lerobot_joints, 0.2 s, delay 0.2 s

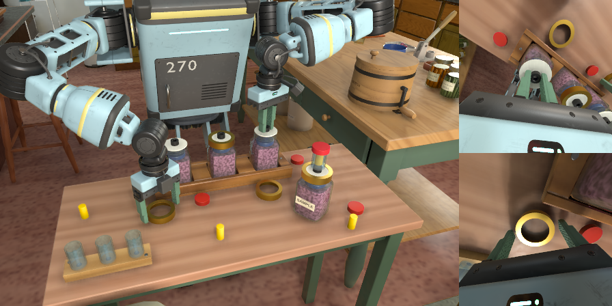R joints 113 37 -116 105 -98 65 39, 460 -182 21, 1 0 -100, -51 86 0, 89. L joints 127 39 -108 132 92 -76 114, 350 141 155, 0 0 -100, 40 -92 1, 19. Torso joints 441. Base. Camera 1166 -198 627, -81 23 -54, 27 96 0
{"right_j1.pos": 112.7, "right_j2.pos": 37.0, "right_j3.pos": -116.3, "right_j4.pos": 105.1, "right_j5.pos": -97.6, "right_j6.pos": 64.5, "right_j7.pos": 39.3, "right_grip.pos": 81, "left_j1.pos": 126.7, "left_j2.pos": 39.4, "left_j3.pos": -107.7, "left_j4.pos": 131.9, "left_j5.pos": 92.3, "left_j6.pos": -76.1, "left_j7.pos": 113.8, "left_grip.pos": 18, "t1.pos": 441.0, "forward.pos": 0.0, "left.pos": 0.0, "turn_left.pos": 0.0}

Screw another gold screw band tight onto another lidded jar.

{"right_j1.pos": 112.1, "right_j2.pos": 36.8, "right_j3.pos": -116.4, "right_j4.pos": 104.7, "right_j5.pos": -98.1, "right_j6.pos": 64.1, "right_j7.pos": 39.4, "right_grip.pos": 81, "left_j1.pos": 126.1, "left_j2.pos": 39.3, "left_j3.pos": -108.1, "left_j4.pos": 131.8, "left_j5.pos": 91.4, "left_j6.pos": -75.8, "left_j7.pos": 113.9, "left_grip.pos": 9, "t1.pos": 441.1, "forward.pos": 0.0, "left.pos": 0.0, "turn_left.pos": 0.0}
